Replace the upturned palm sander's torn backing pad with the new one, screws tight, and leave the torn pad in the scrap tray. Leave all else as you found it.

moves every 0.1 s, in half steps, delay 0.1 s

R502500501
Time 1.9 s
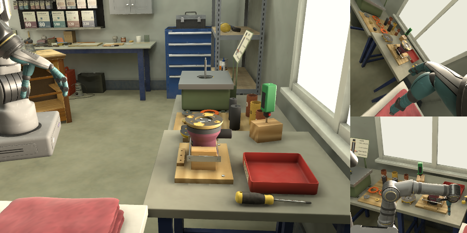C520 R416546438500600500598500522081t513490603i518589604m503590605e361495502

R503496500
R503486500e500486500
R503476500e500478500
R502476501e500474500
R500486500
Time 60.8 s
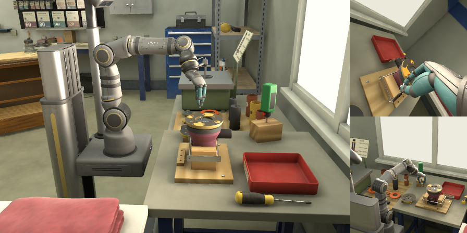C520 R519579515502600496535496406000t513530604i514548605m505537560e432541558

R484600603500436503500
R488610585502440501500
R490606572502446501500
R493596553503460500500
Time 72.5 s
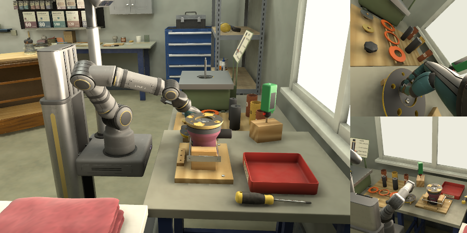C520 R516617546503600502585496552002t512528605i513550606m505537560e418554523

Rt500495500i499504499m500500501
hold
Rt500496500m500500501
Rt500496500m500500501
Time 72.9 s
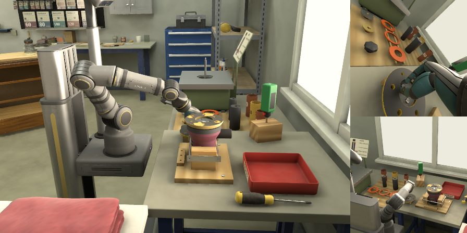C520 R516617546503600502585496552006t513526604i513551605m505537561e418554523

Rt500499500
Rt500501500i500499500
Rt500502500m500500499
hold
Rm500500498
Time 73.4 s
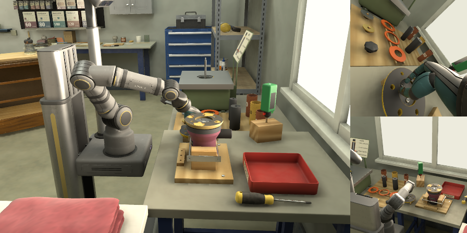C520 R516617546503600502585496552005t513526604i513551605m506537561e418554523

hold
R503498500
R503484500t500501500
R501464498500502500500
R502432491500508500500
R501408483500516500500i500501500m500500502
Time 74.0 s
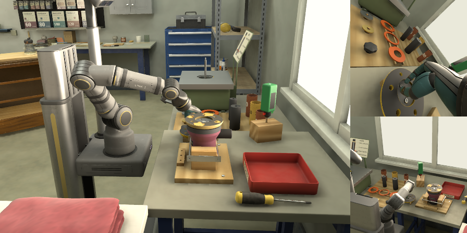C520 R516614546503600502585496552005t513527604i513551605m506537560e417554524

R503392464500534500500
R506390445500550497500e474484548
R507392431500564497500t500499500e476480558
R508396424501570496500
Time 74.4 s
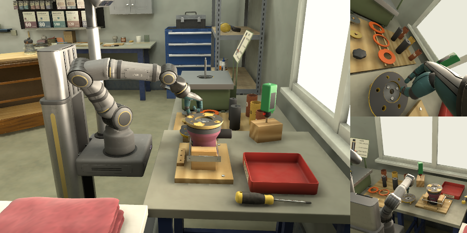C520 R517599541504600501592496539005t513527604i513552605m506537562e414552529

R506402420500572497500
R505410414498574496500
R502424406498574496500
R495442395498574496500
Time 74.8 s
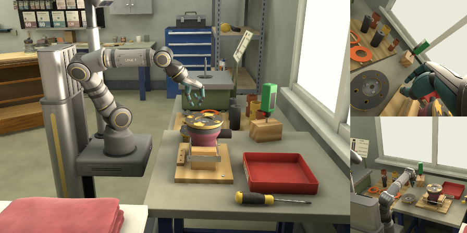C520 R517583529506600499600494501006t513526604i513552605m506537562e412549538

R488464385499572494500
R482482380499570494500
R481496384500564497500
R481504397500556497500
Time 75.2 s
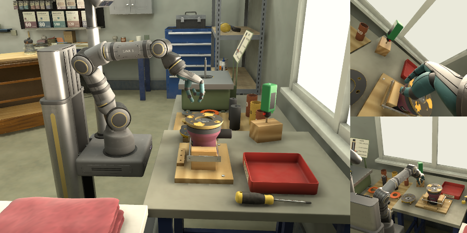C520 R515576509508600496590491458006t513526604i513552605m506537562e416545548

R484506418498544499500
R488504442498532499500
R495502465
hold
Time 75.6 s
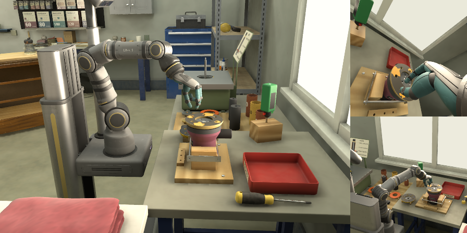C520 R512576496508600494577490437006t513526604i513552605m506537562e419543551

hold
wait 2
R500500500
Rt500496501i500504501m499500502
Rt500488502i500512503m499501516
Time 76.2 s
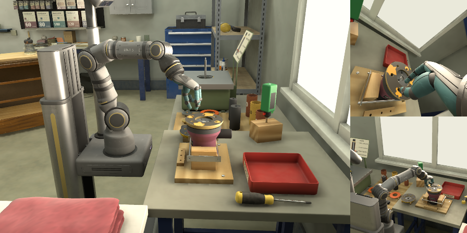C520 R512576495508600494576490436006t513526604i513552605m506537562e419543551

Rt500476501i500527501m498523537
Rt500471499i503525500m498543538
Ri504521497m499544524
Ri504513497m500528507
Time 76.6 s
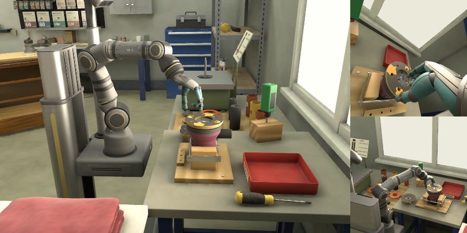C520 R512576495508600494576490436049t513504606i514576607m503556599e419543551

Rt500495499m501513500
Rt500495499m500509499
hold
hold
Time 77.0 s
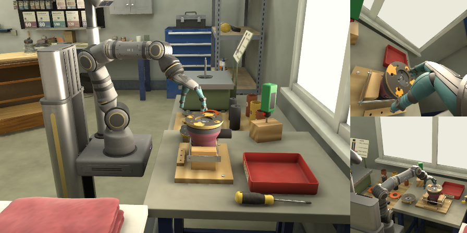C520 R512576495508600494576490436081t513492604i517587605m504586605e419543551

Ri500499500m500499500
R503506500t500505501i500494500m500492500
R503510500t500511501i500489500m500487500
R503516500t500513501i500490500m500487500
R503516500t500512500i500490499m500488500e495502493
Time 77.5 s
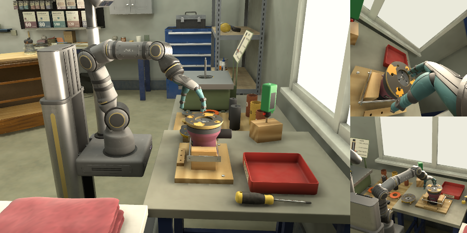C520 R512577495508600494576490436069t513497605i517578605m503579605e419543551

R503518500t500511500i500495500m500493500
R503516500t500505500i500495500m500495500
R503520500t500505500i500496500m500496500
R501522498t500501500i500498500m500499500
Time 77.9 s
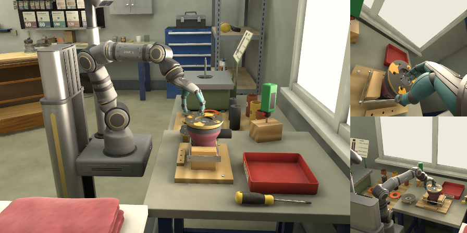C520 R513580495508600494576490436049t513508605i517570605m503570605e419543550

R501526498t500502500i500499500
R501526498t500500499m500500501
R500520500t500501500i500498500m500499500
Rt500501500m500498500
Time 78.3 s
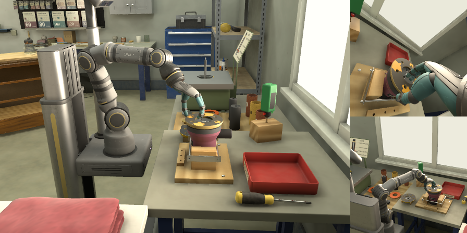C520 R513583495508600494576490436046t513510604i517569605m503569605e419543550

Rt500503500m500499500
R501504498500500500500m500499500
Rt500501500m500498500
Rt500499500
hold
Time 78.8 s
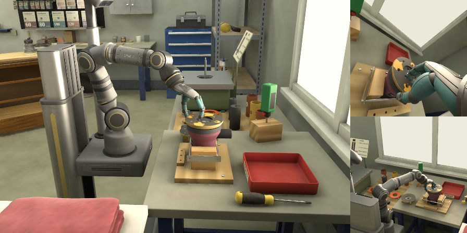C520 R513584495508599493576489436043t513512604i517567605m503568605e418543550

Rt500505500i501495500m500495500
Rt500505500
Ri500495500
Rt500504500i500495500m500495500
Ri500495500
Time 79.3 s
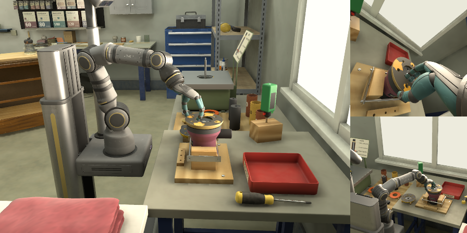C520 R513584495508599493576489436036t513516604i518563605m503565605e418543550

R502504501t500499500i500495500m500501500
Rt500503499i500497499m500500501
Rt501511498i499492498m500497499
Rt501518496i499488497m500494498
Rt501514497i500491498m500495499
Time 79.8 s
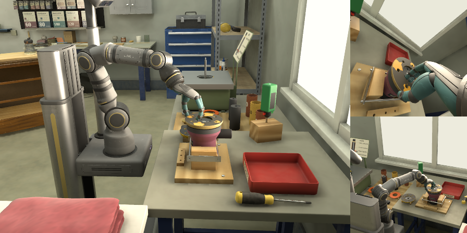C520 R513584495508599493576489436032t513517604i518560605m503563605e418544550

R500500500t501515497i500490498m500496500
R501492498t501516496i500489497
R501482498t501517496i500488497m500495499
R503472500t502519495i500487497m500494498
R502464501
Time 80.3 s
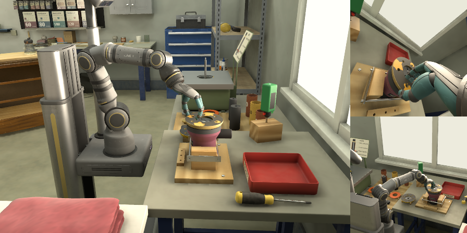C520 R513583495508599494576490436028t513519604i518559605m504561605e419543550

R502464501
R500468500
hold
hold
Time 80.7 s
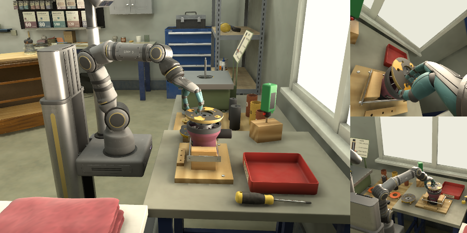C520 R512578495508599494576490436028t513519604i518559605m504561605e419543550

R503498500
hold
hold
R518500494498504499500
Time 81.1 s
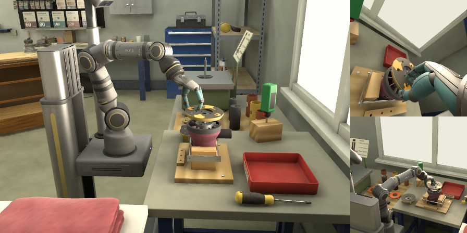C520 R513577495508599494576490436028t513519604i518559605m504561605e419543550

R537500486498506499500
R567502475498512499500
R592504466498516499500
R612504457497522497500
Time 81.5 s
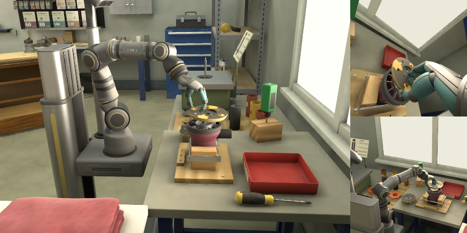C520 R517577494508599493574489434028t513519604i518559605m504561605e425542551

R625504454497524497500
R630508451495526496500
R633518451497524495500
R629536452497524495500
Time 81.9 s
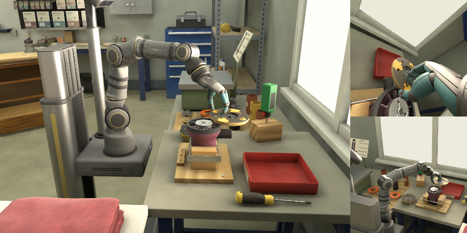C520 R535578487508599491565488425028t513519604i518559605m504561605e450542555

R623554456497524495500
R614574458497524497500
R607586460497524497500
R600592463497522497500
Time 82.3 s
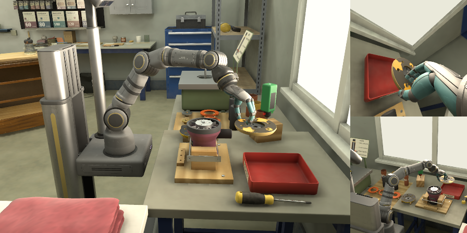C520 R555584479508599488555486418028t513519604i518559605m504561605e473552553

R592592466498520496500
R571586473498516496500
R549578481498512496500
R527566489
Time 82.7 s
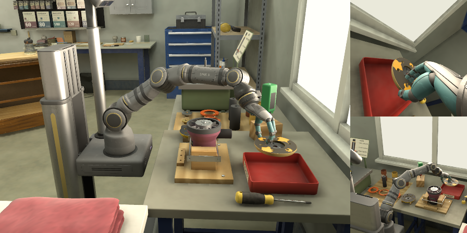C520 R570599474507599487545485412028t513519604i518559605m504561605e488567547

R512554494
R504534498
hold
hold
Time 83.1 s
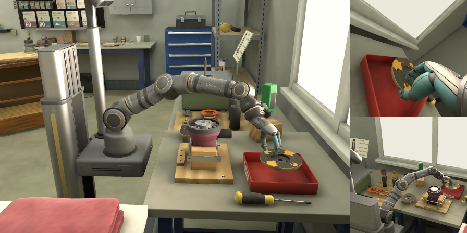C520 R573609473508599486542484411028t513519604i518559605m504561605e491572546

R500500500
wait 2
R500516500499500502500
R501534498
R501552498
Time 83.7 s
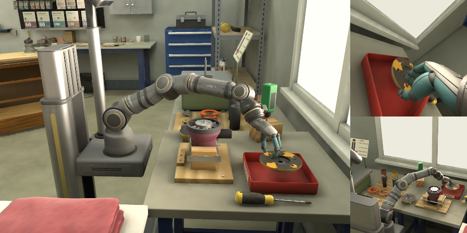C520 R573610473508599486542484411028t513519604i518559605m504561605e491572546

R500556500
R500550500
R498542499
R498526499
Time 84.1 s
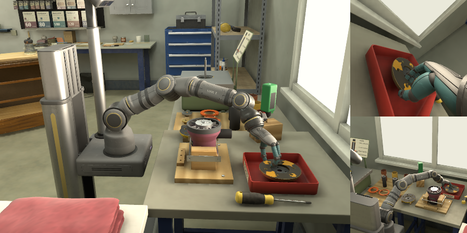C520 R573619473507599485542483411028t513519604i518559605m504561605e493574548

Rt502515496i499490497m500496499
Rt501505499i500496499m500499500
Rt500499500i500501500m500501500
Rt500498500m500501500
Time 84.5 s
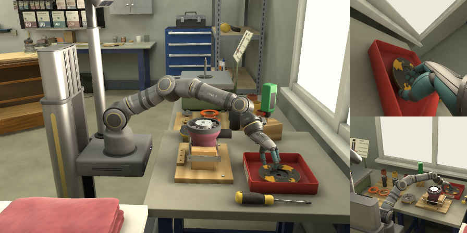C520 R573621472507599485542483411029t513520604i517560605m504562605e493574548

Rt500497500i500501500m500501500
Rt500496501i500501500m500502500
Rt500493501i500505500m500504500
Rt500492501i500505500m500504500
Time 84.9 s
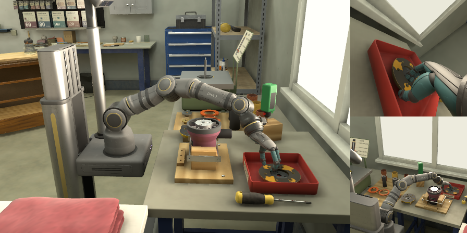C520 R573621472508599485542483411032t513518604i518562605m504564605e493574548

R500504500500500503500t500491501m500502500
Rt500491500i500501500
Rt499492500m500499500
R500506500500500500500t499492500
